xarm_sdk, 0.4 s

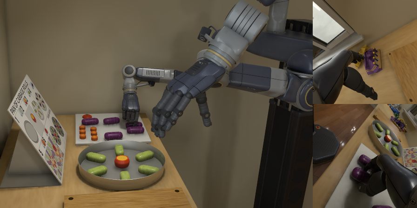R 340 -467 30, 0 0 -100, 25 97 0, 22, tips 14 21 124, 15 73 125, 7 44 74, -10 40 66, -21 39 59. L 580 379 387, 0 0 -100, -100 0 0, 96, tips 15 12 123, 21 -106 124, 4 -106 125, -13 -107 122, -28 -104 102. Base. Camera 945 1009 675, -41 -85 -32, -91 42 5
right.set_servo_cartesian([340.1, -467.1, 29.5, 179.9, 0.1, 165.5])
right.set_gripper_position(198)
right.move_thumb(14.5, 20.9, 123.9)
right.move_index(14.9, 72.7, 124.9)
right.move_middle(6.6, 43.7, 73.7)
right.move_ring(-10.1, 40.1, 66.0)
right.move_little(-21.1, 39.4, 59.3)
left.set_servo_cartesian([580.1, 378.6, 387.0, 179.9, 0.1, -90.0])
left.set_gripper_position(850)
left.move_thumb(15.1, 12.0, 123.1)
left.move_index(21.1, -105.7, 124.2)
left.move_middle(4.0, -106.2, 125.3)
left.move_ring(-12.5, -106.9, 121.5)
left.move_little(-28.1, -104.4, 102.2)
base.move(0.0, 0.0, 0.0)

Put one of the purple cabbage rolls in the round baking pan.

right.set_servo_cartesian([340.1, -466.8, 29.7, 180.0, 0.2, 165.5])
right.set_gripper_position(151)
right.move_thumb(14.5, 24.9, 123.9)
right.move_index(14.9, 68.8, 124.9)
right.move_middle(6.6, 43.8, 73.8)
right.move_ring(-10.2, 40.0, 66.0)
right.move_little(-20.8, 39.4, 59.3)
left.set_servo_cartesian([580.0, 378.8, 386.9, 179.9, 0.1, -90.0])
